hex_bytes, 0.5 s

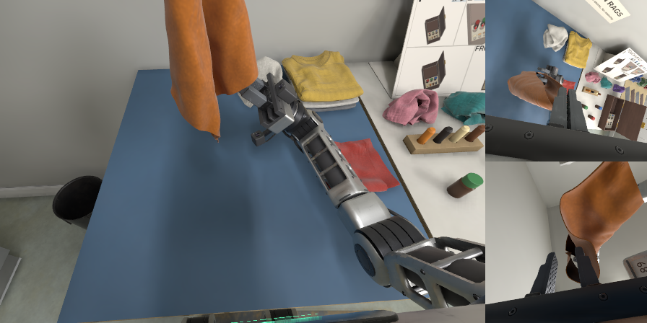R -11 255 361, -74 -67 -6, 8 0 -100, 28. L -50 -49 333, 34 85 40, 89 -43 16, 2. Base. Head -5 55. Camera 545, 0 82 57, 100 0 0

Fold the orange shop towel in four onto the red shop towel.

85F7E9901800800800C80800800800800800800FFF800800800800800
